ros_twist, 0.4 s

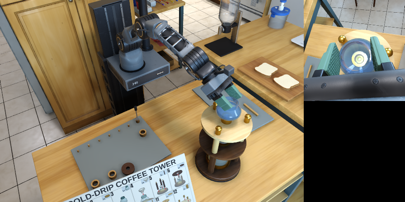R 798 49 1246, 78 26 -57, 32 -95 -1, 54. Base. Camera 1201 -455 1837, -65 32 -69, 50 86 -7

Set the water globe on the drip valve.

twist: {linear: {x: 0.001, y: 0.000, z: -0.003}, angular: {x: 0.00, y: 0.00, z: 0.00}}
gripper: {position: 0.069}
cmd_vel: {linear: {x: 0.000, y: 0.000}, angular: {z: 0.000}}
